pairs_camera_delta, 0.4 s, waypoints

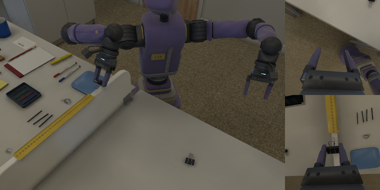R -152 -49 896, -32 91 27, -82 -41 41, 31. L 418 -4 922, -13 92 37, -95 -22 21, 62. Camera 819, 0 -70 -72

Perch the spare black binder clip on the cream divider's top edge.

R: position x=-4 y=+7 z=+8 rotation rx=+0.3 ry=+0.3 rz=+1.0 grip=-31 | L: position x=+0 y=+1 z=+0
